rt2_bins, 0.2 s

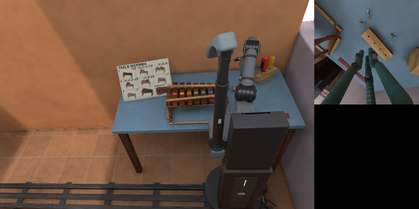R 576 -98 92, -29 13 -95, 95 -4 -30, 18. Base. Camera -740 295 1329, 67 15 -73, 6 -99 -15

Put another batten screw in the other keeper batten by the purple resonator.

0 153 115 114 119 104 178 219 128 128 128
